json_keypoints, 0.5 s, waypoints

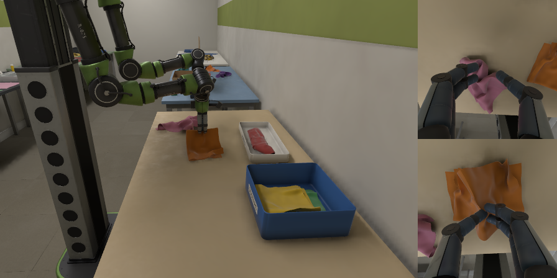R 463 -4 94, 0 0 -100, 3 -100 0, 0, tips 0 -8 144, 12 3 145, -12 4 146. L 470 272 131, 8 0 -100, 0 -100 0, 30, tips 0 24 146, 12 -23 147, -12 -23 147. Base. Camera 438 -1074 524, 5 91 -40, 100 -5 0
{"right": {"points": [462.8, -3.8, 214.1, 463.0, 6.2, 94.1, 463.6, -13.8, 94.1], "thumb": [0.0, -8.4, 144.5], "index": [11.5, 3.2, 145.3], "middle": [-11.5, 3.9, 146.1]}, "left": {"points": [459.6, 272.5, 250.7, 469.8, 247.3, 131.1, 469.6, 297.2, 131.0], "thumb": [0.0, 23.8, 145.6], "index": [11.5, -23.3, 146.8], "middle": [-11.5, -23.1, 146.6]}, "base": [0.0, 0.0, 0.000]}

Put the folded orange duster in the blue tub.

{"right": {"points": [479.0, -7.8, 331.7, 479.6, 2.2, 211.7, 479.6, -17.8, 211.7], "thumb": [0.0, 17.2, 129.3], "index": [11.5, -15.4, 135.3], "middle": [-11.5, -16.6, 134.6]}, "left": {"points": [459.6, 272.5, 250.6, 469.8, 247.3, 131.1, 469.6, 297.2, 131.0], "thumb": [0.0, 23.7, 145.6], "index": [11.5, -23.2, 146.8], "middle": [-11.5, -24.0, 147.0]}}
